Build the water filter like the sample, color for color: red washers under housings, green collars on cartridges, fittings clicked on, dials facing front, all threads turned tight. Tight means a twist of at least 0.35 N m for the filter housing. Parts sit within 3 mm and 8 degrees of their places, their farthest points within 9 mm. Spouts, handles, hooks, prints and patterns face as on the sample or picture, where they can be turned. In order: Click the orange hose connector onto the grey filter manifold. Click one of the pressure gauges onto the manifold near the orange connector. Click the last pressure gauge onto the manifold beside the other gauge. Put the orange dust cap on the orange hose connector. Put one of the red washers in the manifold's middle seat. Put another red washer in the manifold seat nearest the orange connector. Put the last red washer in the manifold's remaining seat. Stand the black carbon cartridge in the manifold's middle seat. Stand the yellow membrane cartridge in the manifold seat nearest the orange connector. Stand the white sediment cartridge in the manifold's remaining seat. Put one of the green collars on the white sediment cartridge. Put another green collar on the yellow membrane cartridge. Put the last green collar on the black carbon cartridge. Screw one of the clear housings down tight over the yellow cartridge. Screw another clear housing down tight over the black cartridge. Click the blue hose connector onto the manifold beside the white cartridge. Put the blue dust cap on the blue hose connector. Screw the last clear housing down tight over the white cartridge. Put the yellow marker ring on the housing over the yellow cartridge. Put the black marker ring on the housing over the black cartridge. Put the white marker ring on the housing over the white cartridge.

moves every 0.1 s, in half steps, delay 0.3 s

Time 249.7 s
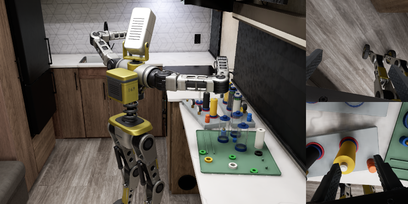C522 R603665679499600500527501404055e584622609 L464642799500600500568500427110e399590769

R558508417500536500500
R556508417501536498500
R555508414499536498500
R551512413498538499500
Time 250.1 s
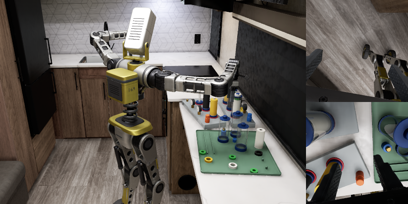C522 R617666662499600500500500400055e580623599 L464642799500600500568500427110e399590769

R549518412500538500500
R545526411500536500500
R543532411500534500500
R539538409498534499500
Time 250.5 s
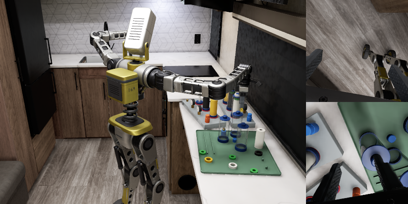C522 R628668643500600500472500404055e576624593 L464642799500600500569500427110e399590769

R537540411499536498500
R533536416501534498500
R526530426500528500500
R519524443498520499500
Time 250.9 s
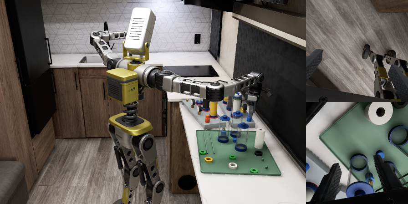C522 R637676624500600500448500414055e574625589 L464642799500600500568500427110e399590769

R513516464498514499500
R508508481500508500500
hold
R501500498
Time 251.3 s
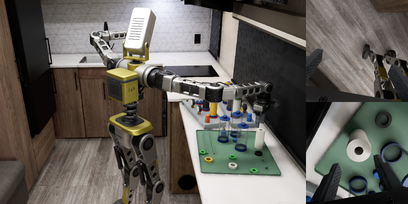C522 R642682609500600500433500426055e573625589 L464642799500600500568500427110e399590769

hold
hold
R500512500
R500526500
R500540500
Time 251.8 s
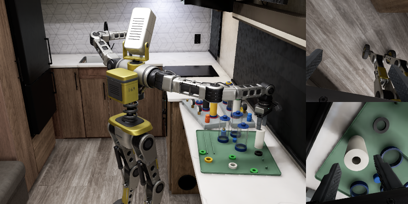C522 R643682608500600500431500427055e573625589 L464642799500600500568500427110e399590769

R500544500
R500538500
R500524500
R500510500
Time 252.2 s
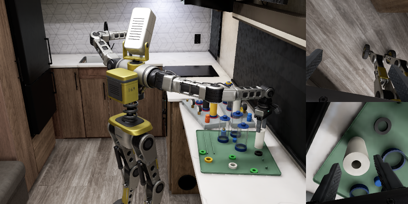C522 R643688608500600500431500427055e574627589 L464642799500600500568500427110e399590769

hold
hold
R500500500500500500481
hold
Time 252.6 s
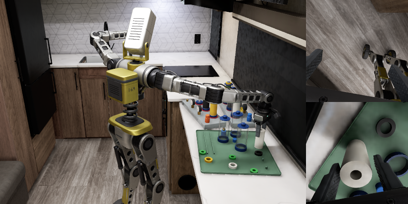C522 R643693608500600500431500427055e574627590 L464642799500600500568500427110e399590769

hold
hold
R501492502
R501478504
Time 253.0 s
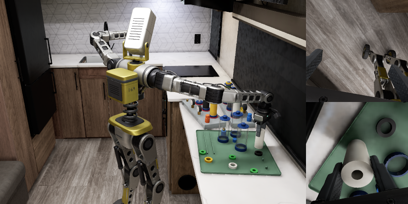C522 R643693608500600500431500427044e574627590 L464642799500600500568500427110e399590769

R501454517501496498500
R499432537501492498500
R499424560500488500500
R497428579499484502500
R497436587500480500500
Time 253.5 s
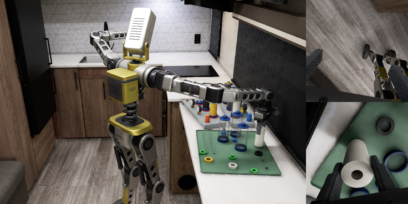C522 R643686610500600500433501426044e574626590 L464642799500600500568500427110e399590769

R494440590500480500500
R490440589500480500500
R488440590500480500500
R486440590500480500500
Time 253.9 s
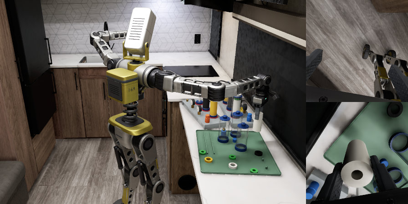C522 R643671627500600500442500418044e579624597 L464642799500600500569500427110e399590769

R483440587500480500500
R481440586500480500500
R478440587502482501500
R476442589502482501500e513470556
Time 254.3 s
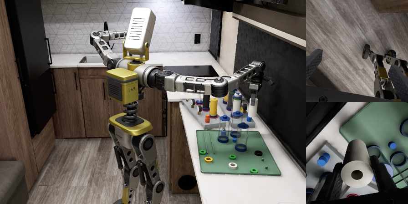C522 R640659646500600500455500411044e583622607 L464642799500600500568500427110e399590769

R472444588500480500500e510458557
R467450588500478500500e506452556
R464462592500478500500e501456554
R459478594500478500500e500466556
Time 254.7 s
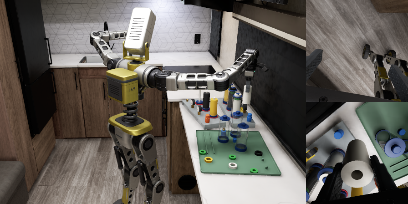C522 R635646665500600500468500405044e586615619 L464642799500600500569500427110e399591769

R454490597500476500500e499480558
R451498596500476500500
R449504593500476500500
R445508592502476501500
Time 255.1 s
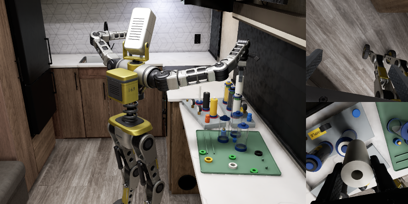C522 R627639685500600500485500401044e587608632 L464642799500600500568500427110e399591769

R442510591502476501500
R438510588500476500500
R437510586500478500500
R434510583500478500500
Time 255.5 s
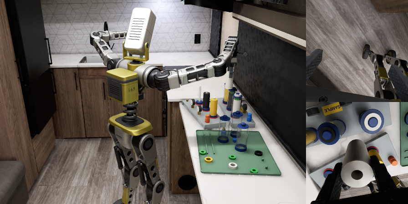C522 R615640705500600500503500400044e586608645 L464642799500600500568500427110e399591768

R430510579502476501500
R427512578502476501500
R425512576499476502500
R429512569499478502500
